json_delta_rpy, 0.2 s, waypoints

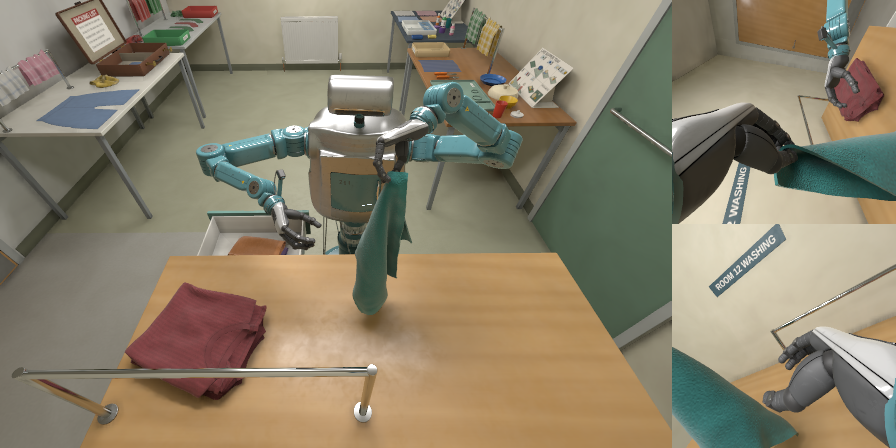R 521 -101 1164, 13 95 -27, 99 -13 1, 49, tips 15 15 124, 22 79 125, 4 79 125. L 506 85 1357, 66 -5 -75, -23 94 -27, 0, tips 17 -40 123, 22 -54 125, 5 -53 124. Base. Camera 1086 24 1793, -69 -8 -72, -10 99 -1

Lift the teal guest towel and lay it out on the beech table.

{"right": {"position": {"x": 0.3, "y": -2.0, "z": -2.0}, "rotation": {"roll": 0.0, "pitch": 0.0, "yaw": -1.0}, "thumb": {"thumb_x": 0.2, "thumb_y": -0.3, "thumb_z": 0.0}, "index": {"index_x": -0.1, "index_y": -0.5, "index_z": 0.0}, "middle": {"middle_x": 0.0, "middle_y": -0.8, "middle_z": 0.0}}, "left": {"position": {"x": 7.3, "y": 1.3, "z": -0.7}, "rotation": {"roll": 1.9, "pitch": -1.6, "yaw": 4.5}, "thumb": {"thumb_x": 0.9, "thumb_y": -18.0, "thumb_z": -7.2}, "index": {"index_x": -1.2, "index_y": 12.0, "index_z": -5.0}, "middle": {"middle_x": 0.0, "middle_y": 4.1, "middle_z": -2.1}}, "base": {"forward": -0.2, "left": 0.0, "turn_left": 0.0}}
